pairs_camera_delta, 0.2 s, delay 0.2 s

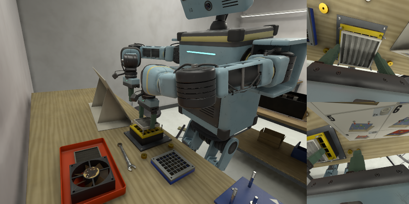R -124 -16 868, -3 95 30, -57 -26 78, 0. L -33 92 738, -8 94 33, -55 -32 77, 91. Base. Camera 432, 8 -94 -34

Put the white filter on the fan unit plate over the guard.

R: position x=+0 y=+0 z=+0 grip=+1 | L: position x=+1 y=+13 z=+8 rotation rx=+0.2 ry=-1.0 rz=-0.5 grip=-3 | base forward=+0 left=+0 turn_left=+0.0
